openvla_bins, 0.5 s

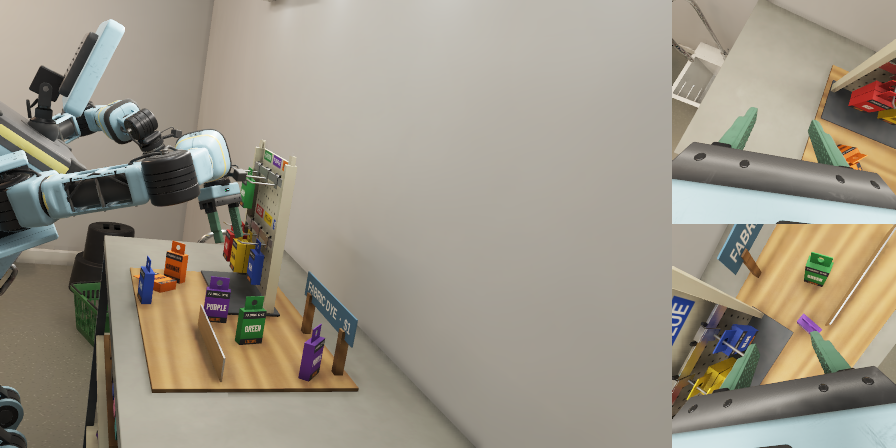R -257 27 1560, 21 98 6, -42 14 -90, 72. L -478 -111 1927, 34 82 46, 50 26 -83, 72. Base. Camera 1420, 17 -97 -19

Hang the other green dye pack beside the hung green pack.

167 180 62 111 195 144 167 128 128 128 128 128 128 167 128 128 128
